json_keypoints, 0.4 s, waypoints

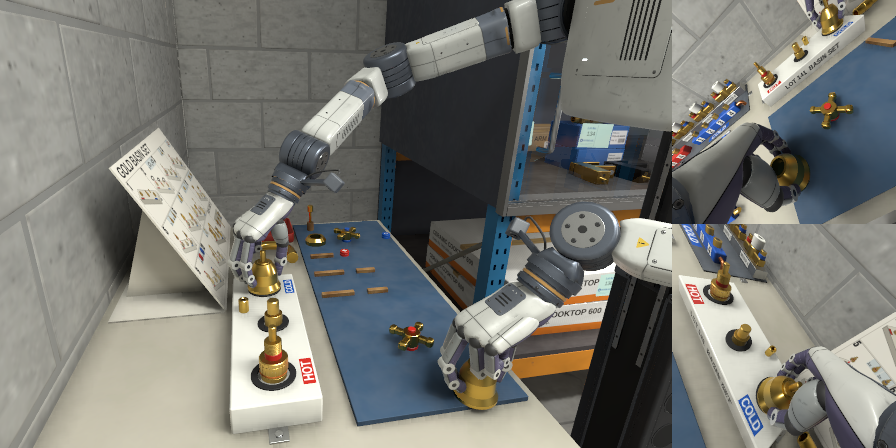R 658 -100 69, 0 0 -100, 87 50 0, 40, tips 15 18 124, 24 73 125, 6 73 125, -10 40 62, -21 39 56. L 397 175 36, 0 0 -100, -100 0 0, 40, tips 15 -17 124, 24 -72 125, 6 -73 125, -10 -43 56, -22 -41 51. Base. Camera 680 586 416, -20 -92 -35, -98 21 2
{"right": {"points": [657.4, -99.7, 189.1, 631.5, -115.1, 69.1, 683.8, -84.9, 69.1], "thumb": [15.0, 17.9, 124.3], "index": [23.7, 73.4, 125.3], "middle": [5.8, 73.0, 125.3], "ring": [-9.6, 39.9, 61.6], "little": [-20.6, 39.0, 55.5]}, "left": {"points": [396.8, 175.1, 156.5, 366.5, 174.7, 36.5, 426.6, 174.9, 36.4], "thumb": [14.8, -17.2, 124.4], "index": [23.5, -71.8, 125.3], "middle": [6.0, -72.9, 125.0], "ring": [-10.0, -42.7, 56.3], "little": [-21.6, -41.4, 51.2]}, "base": [0.0, 0.0, 0.000]}

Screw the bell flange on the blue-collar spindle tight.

{"right": {"points": [657.1, -100.2, 188.2, 635.5, -107.3, 68.2, 678.5, -91.9, 68.3], "thumb": [18.1, 51.8, 114.3], "index": [21.7, 55.1, 121.3], "middle": [5.3, 55.6, 119.4], "ring": [-9.6, 39.9, 58.6], "little": [-20.5, 39.5, 52.8]}, "left": {"points": [396.0, 174.9, 156.6, 373.5, 174.9, 36.6, 419.4, 174.7, 36.7], "thumb": [16.1, -41.7, 118.7], "index": [22.0, -59.6, 122.5], "middle": [5.9, -61.6, 121.4], "ring": [-10.1, -42.9, 55.9], "little": [-21.1, -41.1, 51.2]}, "base": [0.1, 0.0, 0.000]}
